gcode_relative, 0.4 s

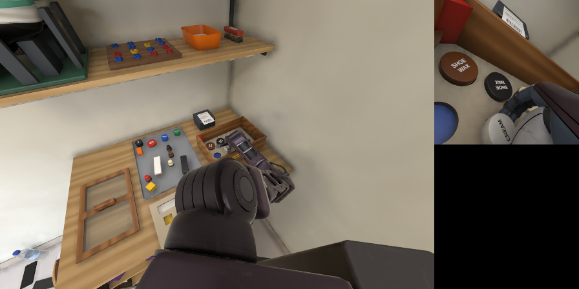R 62 -623 37, -2 0 -100, 23 -97 -1, 36, tips 13 13 104, 20 62 106, 5 62 105, -9 36 47, -18 35 43. Base. Head -83 49. Camera 58 -81 684, 8 -65 -75, -99 -12 0

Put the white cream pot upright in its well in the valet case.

G91 G1 X0.0 Y0.0 Z0.0 A0.0 B0.0 C0.0 S49.2
M100 (thumb) -0.2 -11.2 0.1
M100 (index) 0.4 9.6 0.1
M100 (middle) 0.0 10.7 0.2
M100 (ring) 0.2 -0.2 3.3
M100 (little) -0.3 -1.0 1.0
